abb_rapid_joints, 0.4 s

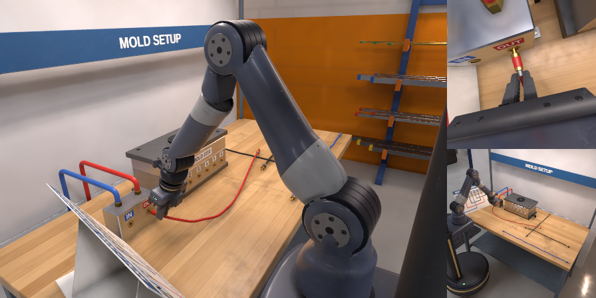R joints 7 45 96 8 17 -13, 566 -52 58, 38 -1 -92, -1 -100 0, 10. Torso joints 588. Base. Camera 1 497 588, 48 -78 -39, -86 -52 -3
MoveAbsJ [6.8,44.5,96.2,7.5,16.9,-12.9], vmax, fine, tool0;
g_MoveTo 9.6;
Set_torso [587.7];
Set_base [0.0,0.0,0.0];

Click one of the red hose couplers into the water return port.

MoveAbsJ [6.5,45.7,93.8,6.5,16.4,-11.4], vmax, fine, tool0;
g_MoveTo 0.1;
Set_base [-0.2,0.0,0.0];
